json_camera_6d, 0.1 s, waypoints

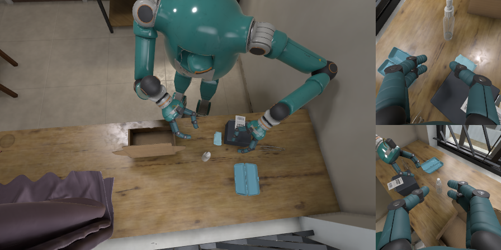R 12 22 767, 61 69 39, -63 72 -28, 36, tips 0 -27 146, 12 26 147, -12 26 147. L 234 91 895, -57 61 55, -45 -79 42, 44, tips 0 31 146, 12 -30 146, -12 -30 146. Base. Camera 1354, 5 -33 -94
{"right": {"position": [0.012, 0.022, 0.767], "rotation": [0.478, 0.072, -0.875, -0.630, 0.723, -0.284], "gripper": 0.036, "thumb": [0.000, -0.027, 0.146], "index": [0.012, 0.026, 0.147], "middle": [-0.012, 0.026, 0.147]}, "left": {"position": [0.234, 0.091, 0.895], "rotation": [-0.689, 0.005, -0.724, -0.447, -0.790, 0.420], "gripper": 0.044, "thumb": [0.000, 0.031, 0.146], "index": [0.012, -0.030, 0.146], "middle": [-0.012, -0.030, 0.146]}, "base": [0.000, 0.000, 0.000]}

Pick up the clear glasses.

{"right": {"position": [0.012, 0.022, 0.767], "rotation": [0.483, 0.068, -0.873, -0.626, 0.724, -0.290], "gripper": 0.035, "thumb": [0.000, -0.027, 0.146], "index": [0.012, 0.026, 0.147], "middle": [-0.012, 0.026, 0.147]}, "left": {"position": [0.285, 0.088, 0.898], "rotation": [-0.823, -0.004, -0.568, -0.314, -0.830, 0.461], "gripper": 0.045, "thumb": [0.000, 0.031, 0.146], "index": [0.012, -0.030, 0.147], "middle": [-0.012, -0.030, 0.147]}, "base": [0.000, 0.000, 0.000]}
